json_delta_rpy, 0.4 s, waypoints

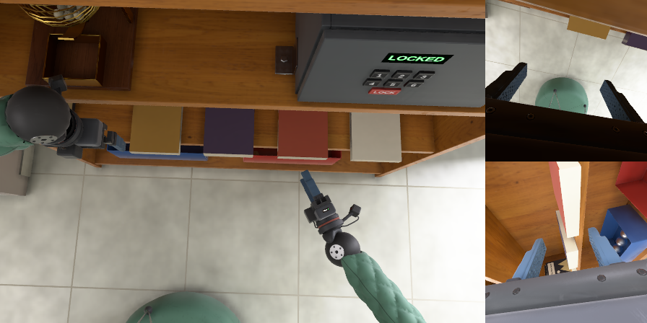R 659 -375 538, 89 43 -16, -12 -12 -98, 65. L 680 113 791, 0 0 -100, 0 -100 0, 110. Camera 520 -206 1550, 18 1 -98, 3 -100 0

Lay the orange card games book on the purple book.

{"right": {"position": {"x": 22.5, "y": 3.6, "z": -26.6}, "rotation": {"roll": 6.3, "pitch": -6.0, "yaw": -21.7}}, "left": {"rotation": {"roll": -0.1, "pitch": 0.0, "yaw": 0.0}}}
